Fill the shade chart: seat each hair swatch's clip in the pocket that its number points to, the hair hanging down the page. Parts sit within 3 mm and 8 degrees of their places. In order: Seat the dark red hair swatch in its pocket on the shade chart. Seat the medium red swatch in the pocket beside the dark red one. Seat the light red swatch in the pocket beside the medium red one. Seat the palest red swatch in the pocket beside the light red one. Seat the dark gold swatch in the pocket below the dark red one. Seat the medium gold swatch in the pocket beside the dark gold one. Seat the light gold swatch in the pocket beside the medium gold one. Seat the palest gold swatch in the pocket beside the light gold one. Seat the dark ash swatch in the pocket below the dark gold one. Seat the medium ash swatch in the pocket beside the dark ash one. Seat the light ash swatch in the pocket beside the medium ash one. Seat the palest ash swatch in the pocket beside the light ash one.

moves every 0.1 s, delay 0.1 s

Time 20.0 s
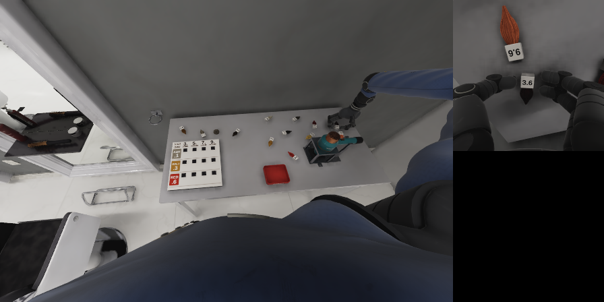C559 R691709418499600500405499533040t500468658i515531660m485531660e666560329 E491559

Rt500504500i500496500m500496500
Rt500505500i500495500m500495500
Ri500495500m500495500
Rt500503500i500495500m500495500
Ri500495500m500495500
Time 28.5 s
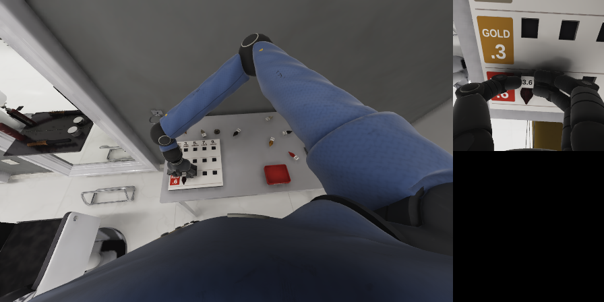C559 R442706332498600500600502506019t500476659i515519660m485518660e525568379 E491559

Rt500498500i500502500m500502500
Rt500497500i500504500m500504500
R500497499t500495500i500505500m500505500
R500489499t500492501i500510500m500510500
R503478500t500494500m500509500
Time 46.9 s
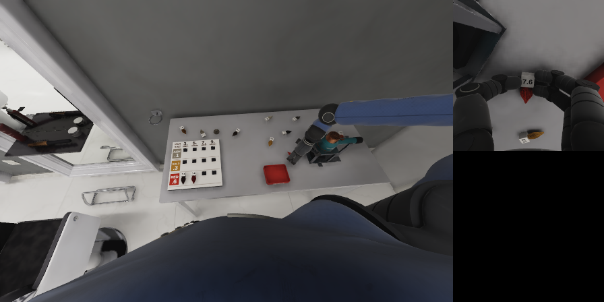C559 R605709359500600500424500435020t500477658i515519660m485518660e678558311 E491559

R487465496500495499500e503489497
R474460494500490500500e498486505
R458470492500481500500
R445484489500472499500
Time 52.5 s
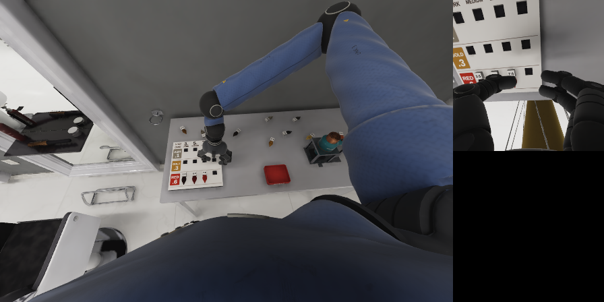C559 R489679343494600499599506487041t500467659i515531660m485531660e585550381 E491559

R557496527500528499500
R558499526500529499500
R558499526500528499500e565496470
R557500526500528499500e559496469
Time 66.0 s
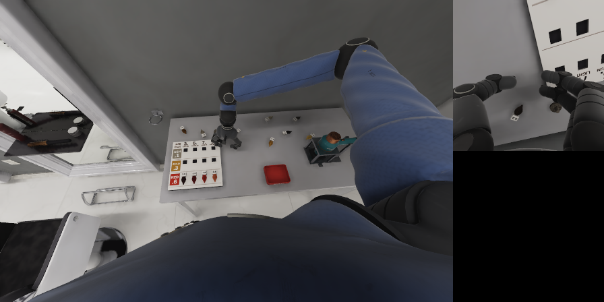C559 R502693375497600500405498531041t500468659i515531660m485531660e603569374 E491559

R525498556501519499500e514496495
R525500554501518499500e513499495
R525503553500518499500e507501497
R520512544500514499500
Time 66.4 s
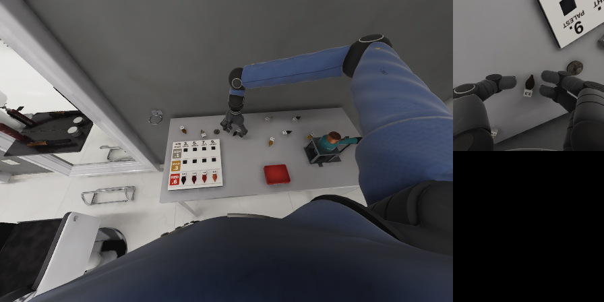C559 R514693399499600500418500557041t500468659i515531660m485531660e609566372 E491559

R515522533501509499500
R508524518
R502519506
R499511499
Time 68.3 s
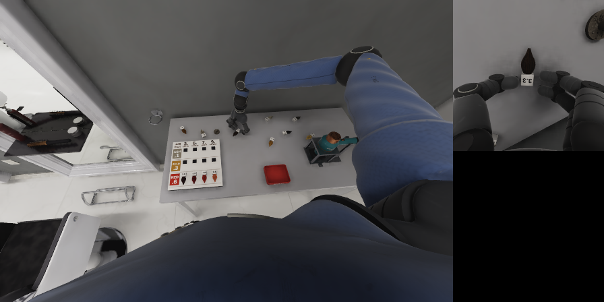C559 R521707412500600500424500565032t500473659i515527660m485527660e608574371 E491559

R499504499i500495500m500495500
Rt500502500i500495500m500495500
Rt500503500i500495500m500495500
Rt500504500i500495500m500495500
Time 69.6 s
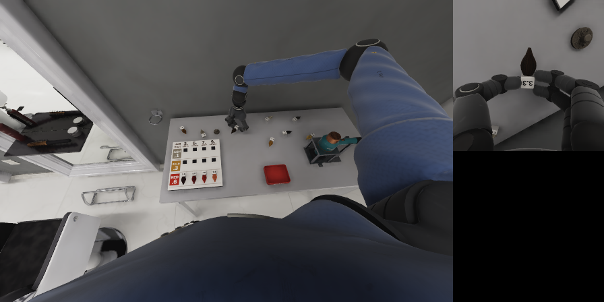C559 R516696409500600501421499562020t500477658i515519660m485519660e608568372 E491559

R447495462500485499500
R446499461500485500500e461505511
R448499461499485500500e459505510
R448499461499485500500e456506509
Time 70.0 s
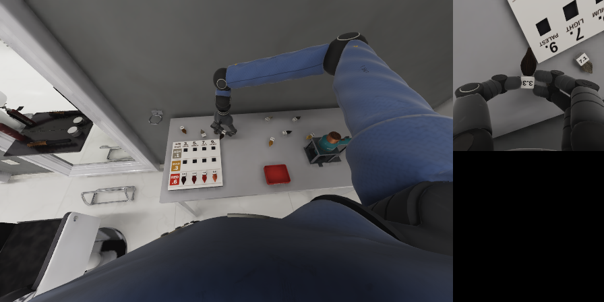C559 R495692393500600501410500543020t500477658i515519660m485519660e593567377 E491559

R448499460500485500500e453506508
R447499460500485500500e450504507
R446499461499485500500e443490507
R446499461499485500500e440485505
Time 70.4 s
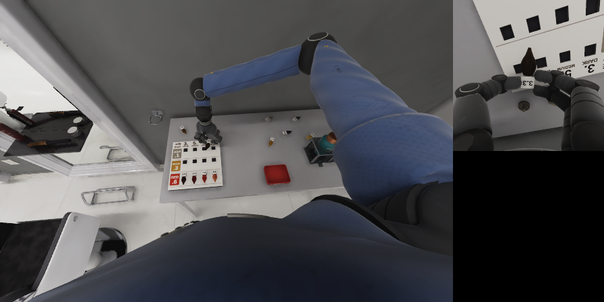C559 R469692375500600500402500519020t500477658i515519660m485519660e565566382 E491559

R447498462500485500500e443494501
R449501462500486501500e447505497
R455508466500489501500e454510495
R464516473500493501500
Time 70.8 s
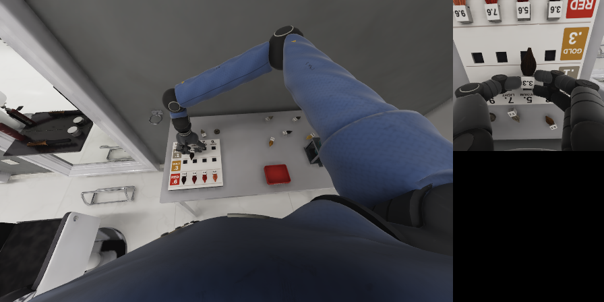C559 R450692361500600500400500499020t500477658i515519660m485519660e546565382 E491559

R478520483
R491519493500499500500
R498514498t500503500
R499508499
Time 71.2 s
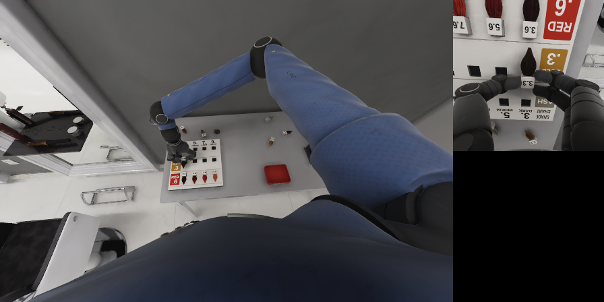C559 R439701353500600499400500493020t500477658i515519660m485519660e534573380 E491559

hold
hold
hold
R500502498
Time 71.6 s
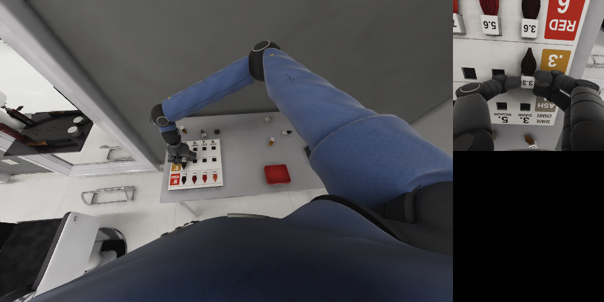C559 R439703353500600499400500493020t500477659i515519660m485519660e533573379 E491559

R501504498
R501504498
R500504499
R499504499
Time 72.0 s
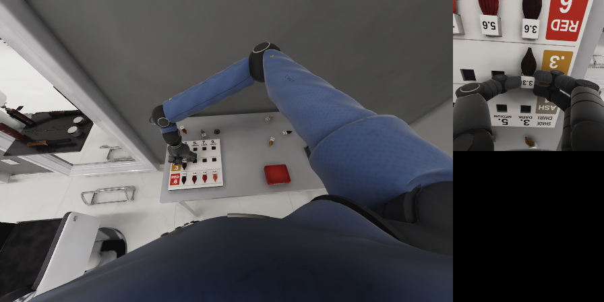C559 R439704353500600499400500493020t500477659i515519660m485519660e534575379 E491559

R499504499
R499502499
hold
hold
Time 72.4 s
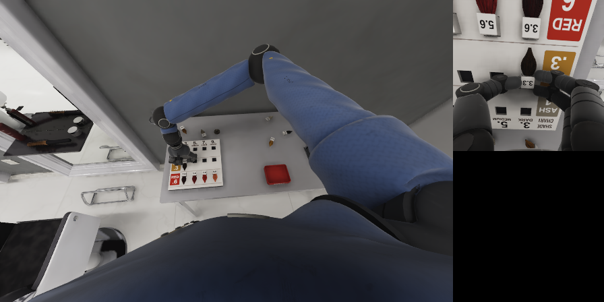C559 R439706353500600500400500493019t500477659i515519660m485519660e534576379 E491559

Rt500501499i500498499m500498499
R499500499t500499500i500499500m500499500
Rt500498500i500502500m500502500
Rt500497500i500503500m500503500
Rt500496500i500505500m500505500
R500497498t500492501i500510500m500510500
R500488499t500489502i500513500m500513500
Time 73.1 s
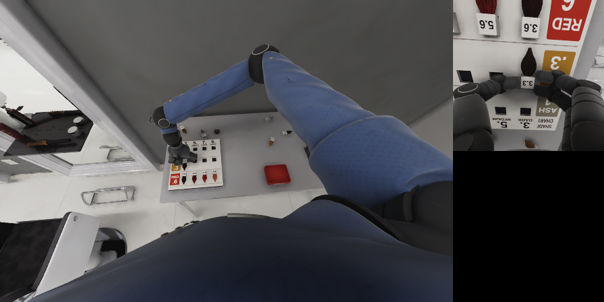C559 R439706353500600499400500493024t500474658i515521660m485521660e534576379 E491559

R498477503500499500500t500494500i500509500m500508500
R494470520500495500500t500499499i500503500m500503500e500475504
R491471539501491499500t500502499e498470504
R487480555501488499500t500502500e494476502
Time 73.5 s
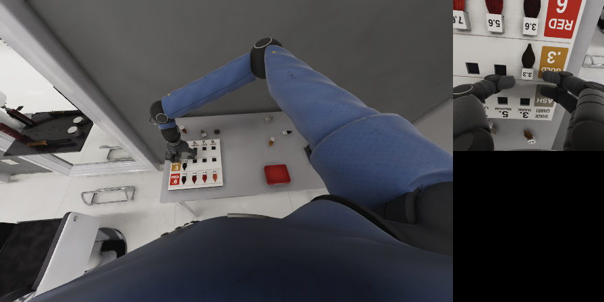C559 R438696359500600500401500488043t500466658i515532660m485532660e534566381 E491559

R485492561500485499500e491485500
R484497565500484500500e485489498
R484498565501484500500e482491496
R485499564501484500500e475494495
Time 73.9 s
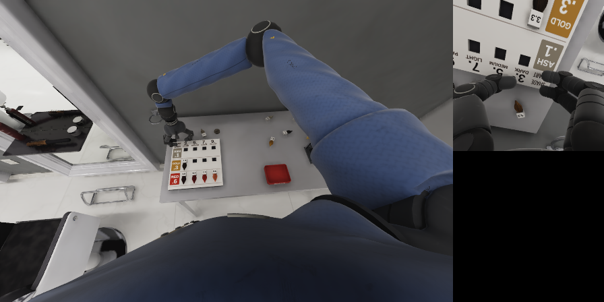C559 R433693383500600499405500469041t500467658i515531660m485532660e530561380 E491559

R485502562501484500500e470499493
R487509557502487500500e468507491
R489517546502490501500e470514490
R493523526
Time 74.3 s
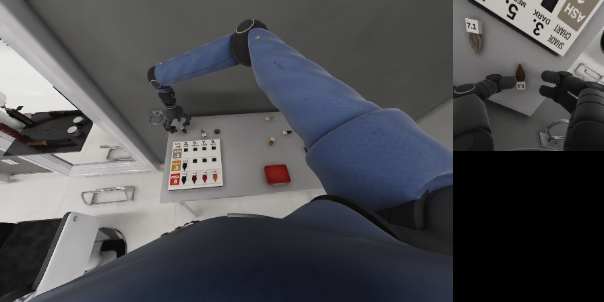C559 R427695410501600499414500448041t500467658i515531660m485532660e518560377 E491559

R497521509
R500513501502500500500
hold
R500500498
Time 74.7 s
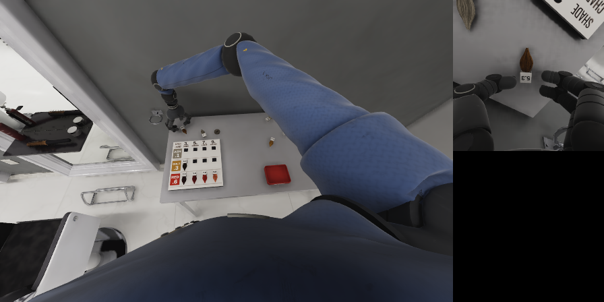C559 R426704418500600500417500444041t500468658i515531660m485532660e512566375 E491559

hold
hold
hold
hold
R500499498
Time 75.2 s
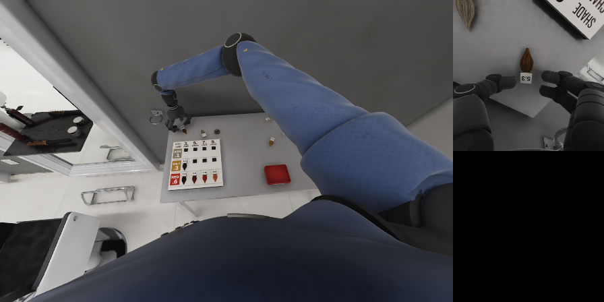C559 R426704417500600500417500444041t500468658i515531660m485532660e512566375 E491559

hold
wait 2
R501505501t500505500i500495500m500495500
R502511503
R501511501500499500500i500495500m500495500
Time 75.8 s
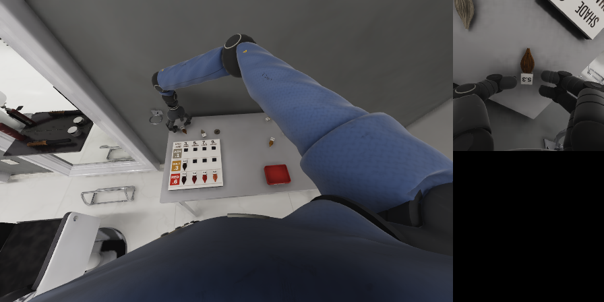C559 R426707418500600500417500444035t500471658i515528660m485528660e512568374 E491559

R499507500t500503500i500495500m500495500
R499503499500500500500i500495500m500495500
Rt500502500i500495500m500495500
R500499499t500503500i500495500m500495500
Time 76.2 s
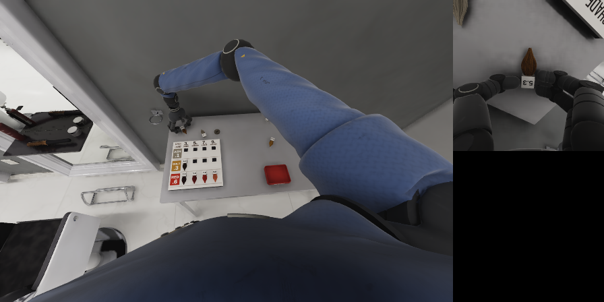C559 R426709418500600500417500444026t500474659i515522660m485523660e511570374 E491559

Rt500504500i500495500m500495500
Rt500504500i500495500m500495500
Rt500499500i500500501m500500501
R500498498t500501498i500499499m500499499
R500490498t500502498
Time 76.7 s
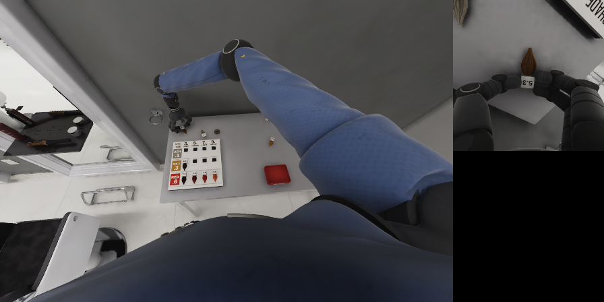C559 R426709419500600500417500444020t500476659i515519660m485519660e511570374 E491559

R501479496500501500500
R505467487500503500500t500503499i500497499m500497499
R511462475499506500500e527475510
R518471461499510501500e536482512
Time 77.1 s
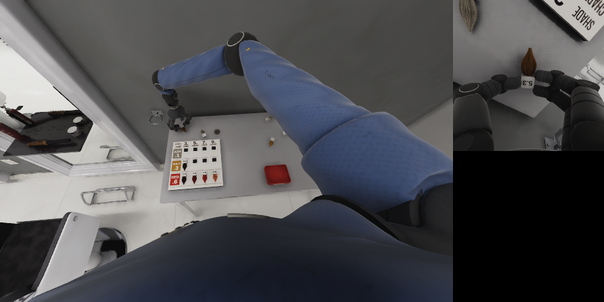C559 R427701416500600500416500445020t500476658i515519660m485519660e516564376 E491559

R523485449499513501500e542494510
R525495444499513501500e540505508
R524499443498513501500e536510506
R524501442498513501500e534511504
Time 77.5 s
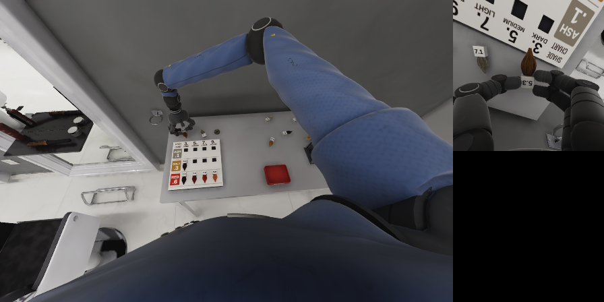C559 R436693397498600501408498460020t500476658i515518660m485518660e533559381 E491559

R525500442498513501500e533510503
R525500443498513501500e528513501
R525503443498513501500e525515500
R521507449499511501500
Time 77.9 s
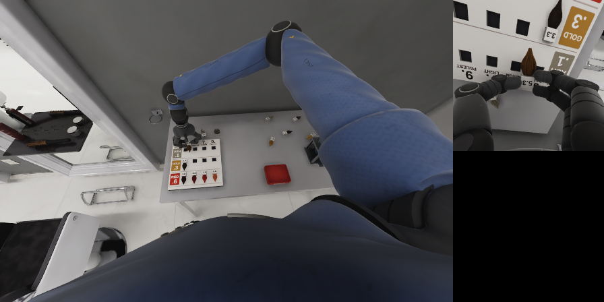C559 R446693372496600500402496479020t500476658i515518660m485518660e547563382 E491559

R516514459499507500500
R510517474
R504516488499501500500
R501513495
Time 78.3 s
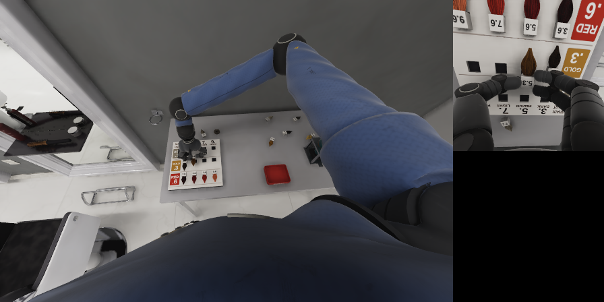C559 R453698355494600500401495490020t500476658i515518660m485518660e553570382 E491559

R500508498
R500503499
hold
hold
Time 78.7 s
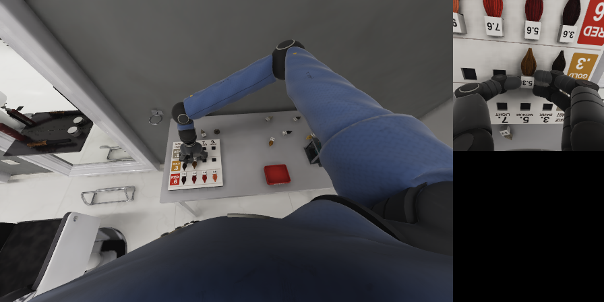C559 R454702354494600499401494491020t500476658i515518660m485518660e553574381 E491559

hold
R498502499
R497504499
R498504499500499501500
R499503500
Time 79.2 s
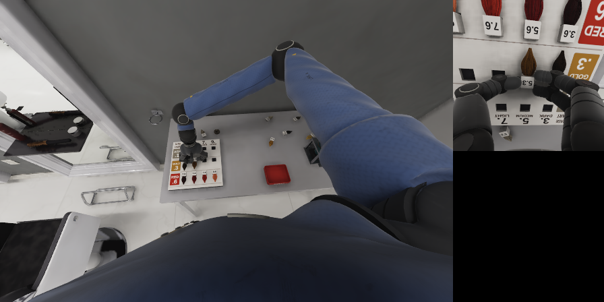C559 R454704354494600499401494491020t500476658i515518660m485518660e553574381 E491559

R500504499
R499504499e499500500
R499502499e498499500
Re499501500
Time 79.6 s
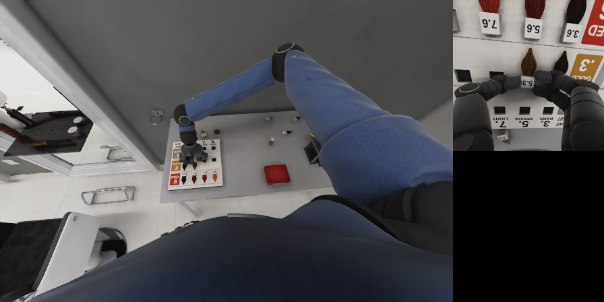C559 R454706354493600499401493490020t500476658i515518660m485518660e553575381 E491559

hold
hold
Rt500501500i500499499m500499499
Rt500499500i500499500m500499500
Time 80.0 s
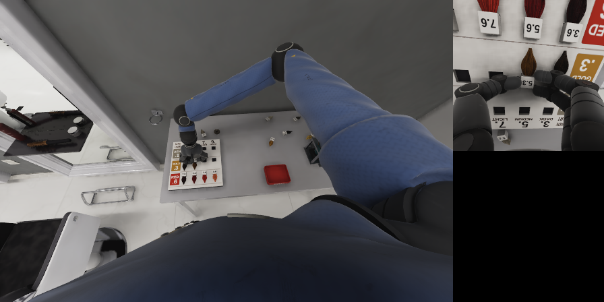C559 R454706354493600499401493490020t500476658i515518660m485518660e553575381 E491559

Rt500498500i500502500m500502500
Rt500497500i500503500m500503500
R499499499t500496500i500505500m500504500
R499497499t500492502i500509500m500509500
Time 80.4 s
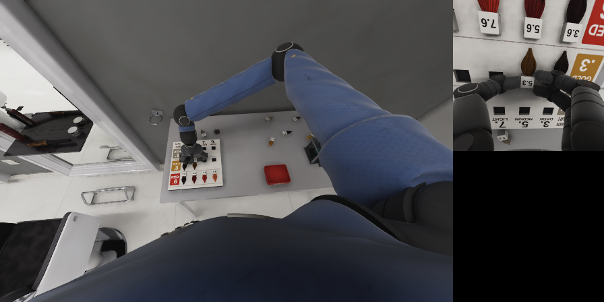C559 R454706354493600499401493490023t500474658i515520660m485520660e553575381 E491559

R500488499t500491501i500509500m500510500
R503478500t500496500i500507500
R515470504500501499500t500500499
R531468509500503499500
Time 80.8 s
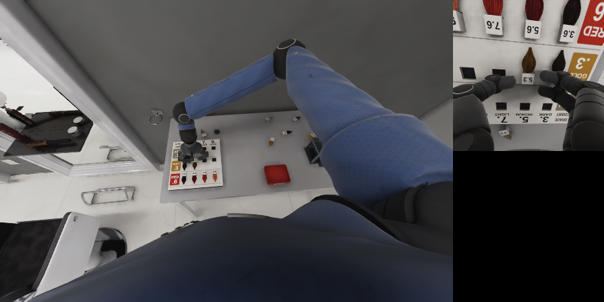C559 R454701354493600499401493490041t500466659i515529660m485530660e555572382 E491559

R547478515500505499500e550479501
R556490518500506499500e557486497
R559497519500507499500e559492493
R559499519500508499500e559493490
